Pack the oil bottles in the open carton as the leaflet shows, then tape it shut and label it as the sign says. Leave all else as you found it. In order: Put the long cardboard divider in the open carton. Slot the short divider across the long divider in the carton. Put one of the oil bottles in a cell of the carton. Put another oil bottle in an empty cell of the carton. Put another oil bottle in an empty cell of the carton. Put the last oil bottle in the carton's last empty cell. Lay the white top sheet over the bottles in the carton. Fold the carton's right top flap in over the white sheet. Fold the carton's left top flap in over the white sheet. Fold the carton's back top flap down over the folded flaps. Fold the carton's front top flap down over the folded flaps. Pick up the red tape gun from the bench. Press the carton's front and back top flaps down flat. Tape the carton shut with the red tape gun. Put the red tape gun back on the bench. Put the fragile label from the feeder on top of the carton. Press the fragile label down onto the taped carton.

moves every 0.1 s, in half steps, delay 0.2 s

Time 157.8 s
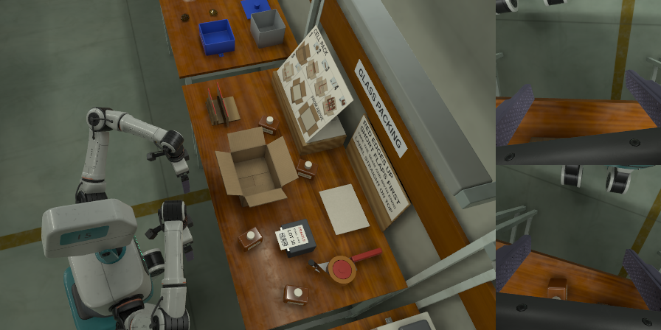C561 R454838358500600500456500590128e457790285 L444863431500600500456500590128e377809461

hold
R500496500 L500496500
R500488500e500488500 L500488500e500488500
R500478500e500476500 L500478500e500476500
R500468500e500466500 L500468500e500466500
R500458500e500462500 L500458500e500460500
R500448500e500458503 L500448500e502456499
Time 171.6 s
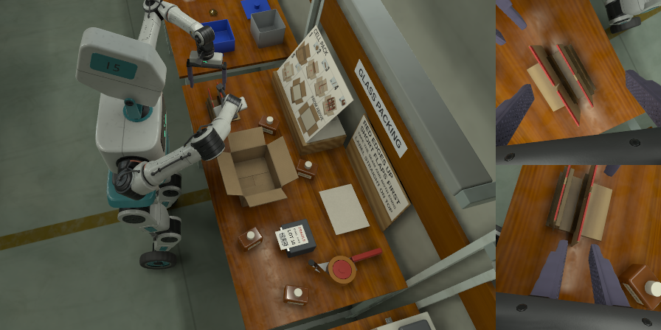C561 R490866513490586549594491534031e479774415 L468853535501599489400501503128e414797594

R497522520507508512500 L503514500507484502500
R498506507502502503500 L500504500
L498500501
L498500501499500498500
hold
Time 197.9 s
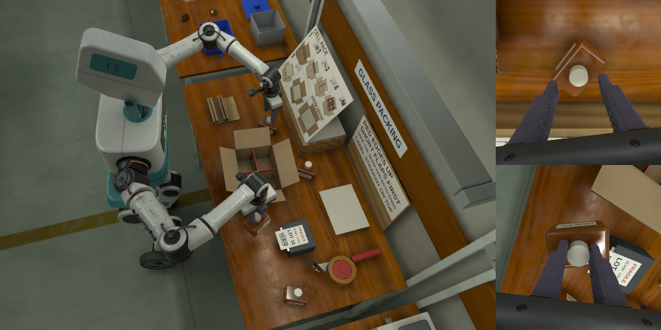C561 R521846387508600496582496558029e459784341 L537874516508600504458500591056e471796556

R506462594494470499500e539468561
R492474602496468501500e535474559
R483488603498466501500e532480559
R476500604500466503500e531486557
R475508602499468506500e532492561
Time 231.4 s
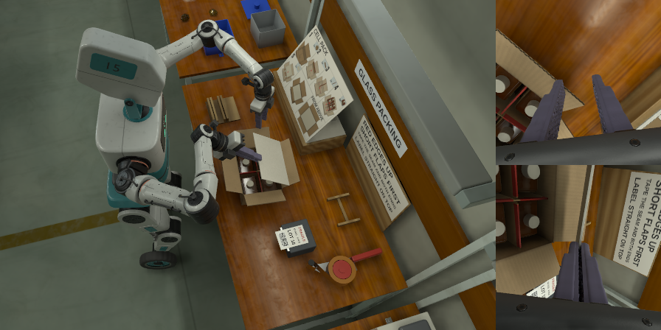C561 R517839440577564503564423509002e475777368 L526862497504600494546504589039e470793555

R495512504
Re497494502
hold
hold
hold
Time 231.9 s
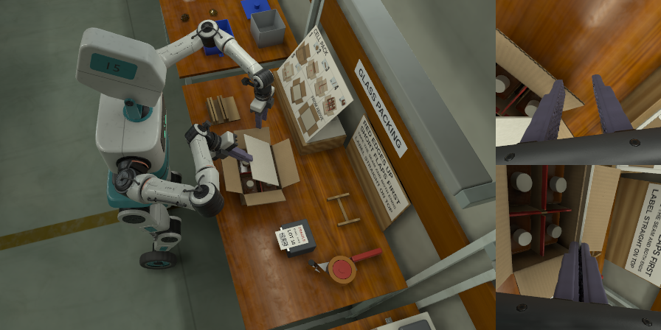C561 R514845443574567503566426511002e477777370 L526862497504600494546504589039e470793555

hold
hold
R500498500
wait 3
R508520501
R515538504497502500500
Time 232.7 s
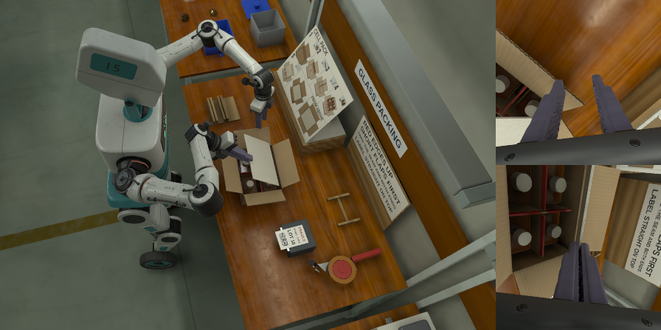C561 R514845443574567503566426511002e477777370 L526862497504600494546504589039e470793555

R512542503
R507536502500500500522
R502522499
hold
R500500500
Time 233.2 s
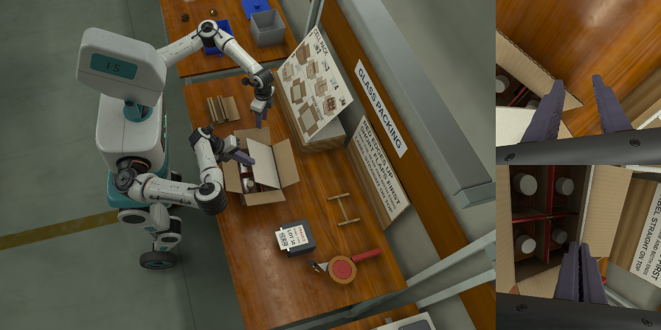C561 R516854443574567502566426511010e480782373 L526862497504600494546504589039e470793555

R500502500
R494514499498500511500
R486526498497500522500
R480530497495500524500
R480532497496500521500
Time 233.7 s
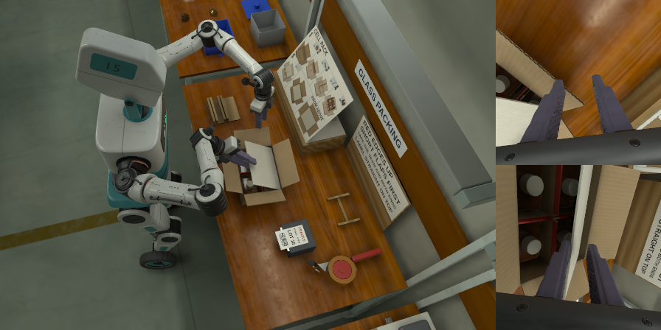C561 R514858443567574500574434512024e480783372 L526862497504600494546504589039e470793555

R480532497497500520500
R482532496498500517500
R485530496498500514500e503504500
R485528496498500511500e503504500
R485514496499500508500
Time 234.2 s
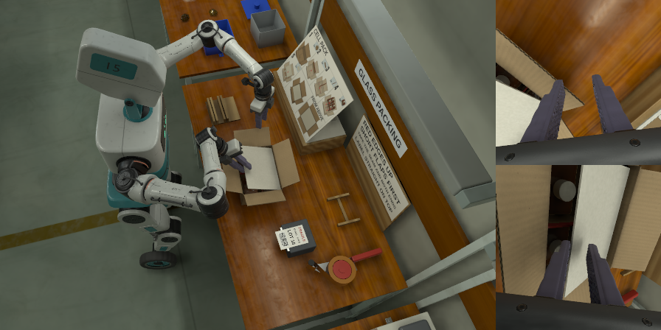C561 R509866442554584498583447514024e481786372 L526862497504600494546504589039e470793555

R485502496499500506500
R492496499500500503500
hold
R500500500
hold
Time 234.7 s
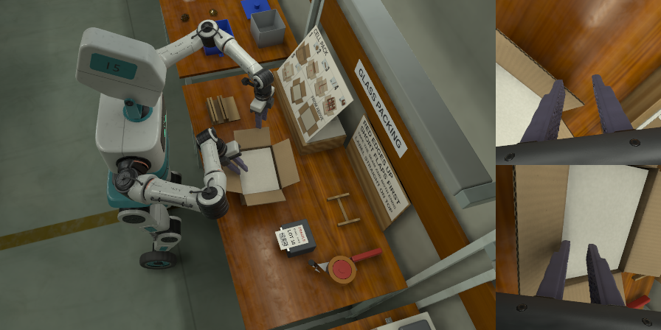C561 R507867441551586498585450514024e481786372 L526862497504600494546504589039e470793555

hold
R492462499500500500476 L500496490502486496540
R486428495501500502500 L498494481502472493540
R490424483507500510500 L496492478504466492540
R497442467513500518500 L497494477503464490540
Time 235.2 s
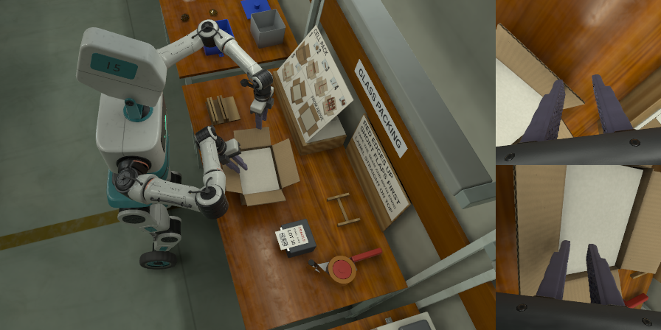C561 R505859441551586498586450514024e479782370 L526861495507600495537502593039e470791554

R514472442519502521500 L498494474500464490533e501478484
R526498422520504523500 L496492475500464490500
R526510412521504521500 L496492475500464490500
R523512407521504521500 L499494476500464490500
R517510407522506519500e423542425 L501500482498468491500
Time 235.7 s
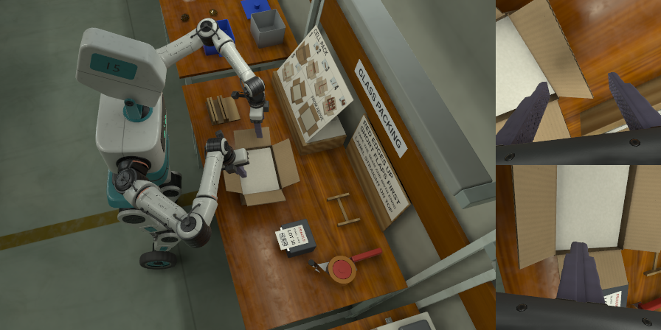C561 R509852424533593513594466505000e464790344 L525859488518598501503499600082e471786549

R516508408522506516500 L502504486497474492500
R517510410522506513500 L500504493498484494500
R520518414522508513500
R520528437518508511500
R518534464515506506500
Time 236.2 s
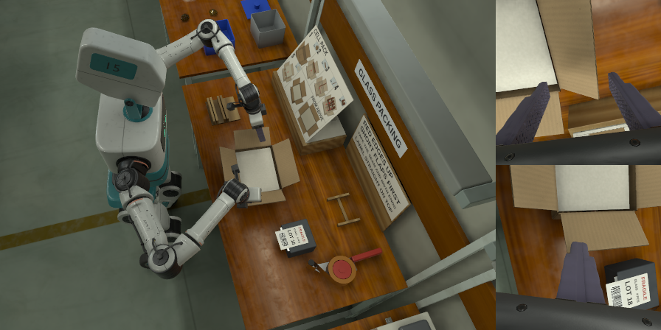C561 R514856399520592533598481493000e445802327 L525859485523597504483500599082e471784547

R511524484 L501502502
hold
hold
hold
hold
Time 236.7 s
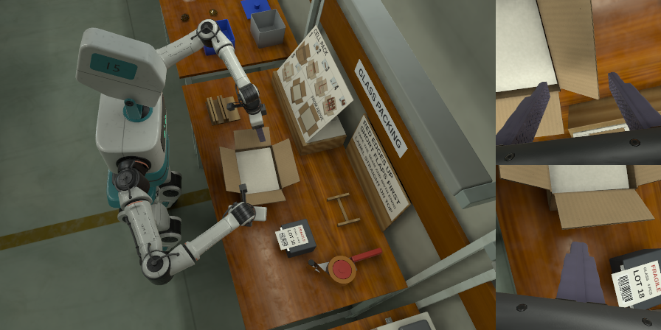C561 R516861394518591538598485490000e442804326 L525859485523597504483500599082e472785547

R505530516
R510556533 L500504500
R506544541 L507530500
R501512544 L515554496
R496484548e521486511 L516540485
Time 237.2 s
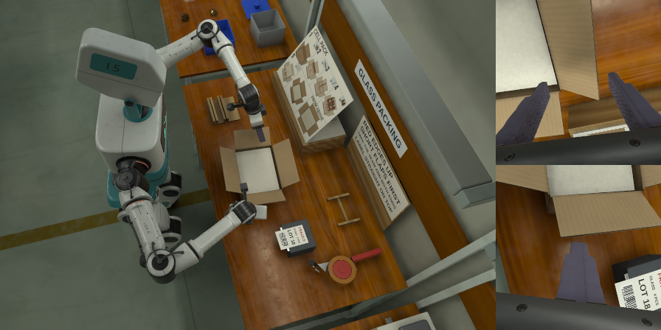C561 R518869400518591538598485490000e446805328 L526862485523597504483500599082e472786546

R491466552e524480515 L514512472
R491464557e530480520 L509486463500500500500
R490472560e531480521 L507472452
R490486560e533486523 L508472441
R489496561e531486524 L508478438
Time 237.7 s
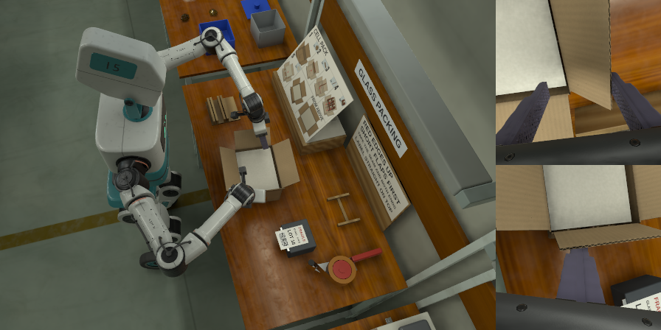C561 R515862416518591537598485490000e454801333 L529863476523597504483499599083e476787538

R490512560 L510488440
R492524556 L510494440
R492534546 L509506443
R494538535 L509516446
R495538524 L508524451
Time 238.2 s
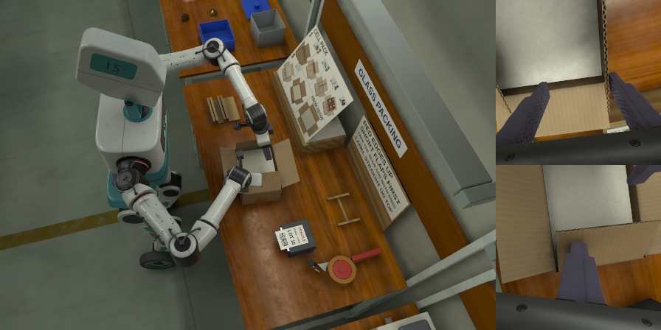C561 R513867430519591537598484489000e463799339 L532862460522597504483499599083e479788523

R496534515 L507530460
R497522510 L506534468
R498512504 L503534475
R499506498501500502500 L504534482
L503530488
